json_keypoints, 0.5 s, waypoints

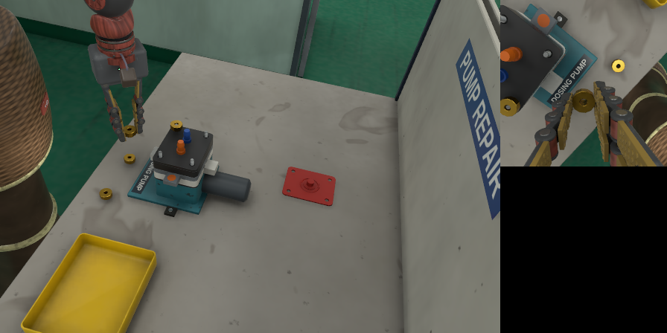R 417 -181 179, 0 0 -100, -94 -34 0, 25. Camera 524 -852 737, 16 69 -71, 99 -13 10
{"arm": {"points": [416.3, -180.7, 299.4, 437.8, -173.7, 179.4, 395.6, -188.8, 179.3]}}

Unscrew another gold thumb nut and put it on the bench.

{"arm": {"points": [374.4, -161.9, 195.8, 391.3, -161.9, 75.8, 357.0, -160.7, 75.8]}}
